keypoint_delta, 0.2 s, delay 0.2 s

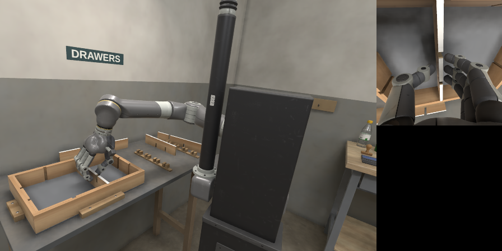R -347 437 730, -24 97 -2, -67 -18 -72, 19, tips 0 -21 175, 30 20 178, 0 21 178, -30 24 178. Base. Camera 499, 3 27 96, 99 -10 0

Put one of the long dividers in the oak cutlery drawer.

R501492500502501503496500496t500499500i500501500m500500500r500497500 B500500500
